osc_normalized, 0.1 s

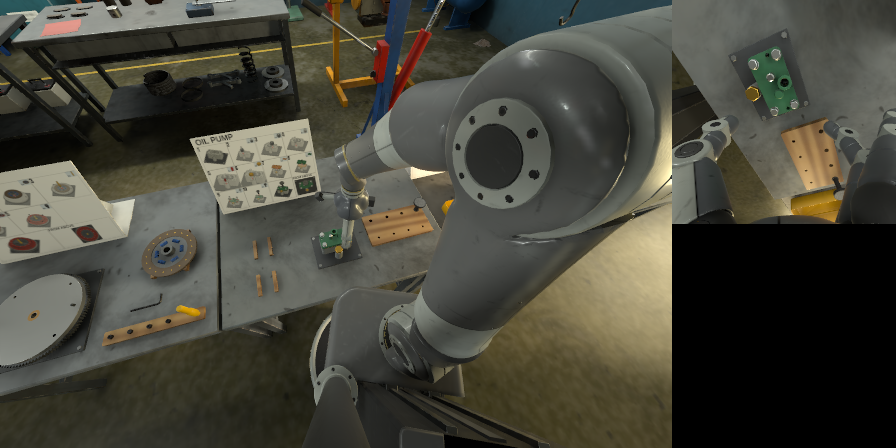R 382 175 146, 0 0 -100, 100 -1 0, 117, tips 0 -75 176, 30 125 157, 0 66 178, -30 122 160. Base. Head 8 60. Camera 6 166 791, 50 7 -87, 14 -99 0

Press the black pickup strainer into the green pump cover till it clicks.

[0.083, -0.118, 0.003, 0.000, 0.000, 0.000, -0.31, 0.000, 0.016, -0.005, 0.000, 0.000, 0.000, 0.000, -0.013, -0.005, 0.000, 0.000, 0.000, 0.000, 0.000, 0.000, 0.000, 0.000]
